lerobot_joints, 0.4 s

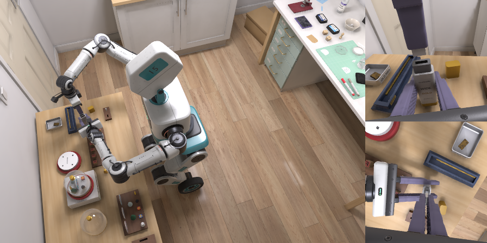R joints 129 31 -120 86 -57 86 29, 495 -183 147, 0 0 -100, 27 -96 0, 5. L joints 90 13 -109 91 62 -7 -150, 502 -205 42, 25 -87 -42, -96 -28 0, 33. Torso joints 207. Base. Camera 251 839 1537, -18 -48 -86, -94 33 1
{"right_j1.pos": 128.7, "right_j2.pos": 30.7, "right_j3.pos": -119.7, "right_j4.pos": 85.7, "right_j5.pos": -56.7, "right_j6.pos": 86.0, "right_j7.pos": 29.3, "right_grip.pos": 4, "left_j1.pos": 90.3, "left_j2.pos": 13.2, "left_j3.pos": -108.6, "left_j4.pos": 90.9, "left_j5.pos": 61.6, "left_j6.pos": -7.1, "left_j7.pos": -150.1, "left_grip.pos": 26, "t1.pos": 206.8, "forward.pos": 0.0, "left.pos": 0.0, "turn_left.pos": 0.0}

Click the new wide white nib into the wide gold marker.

{"right_j1.pos": 128.0, "right_j2.pos": 30.9, "right_j3.pos": -120.0, "right_j4.pos": 86.3, "right_j5.pos": -57.3, "right_j6.pos": 85.0, "right_j7.pos": 29.6, "right_grip.pos": 0, "left_j1.pos": 90.4, "left_j2.pos": 13.2, "left_j3.pos": -108.7, "left_j4.pos": 90.9, "left_j5.pos": 61.6, "left_j6.pos": -7.1, "left_j7.pos": -150.1, "left_grip.pos": 18, "t1.pos": 206.8, "forward.pos": -0.1, "left.pos": 0.0, "turn_left.pos": 0.0}
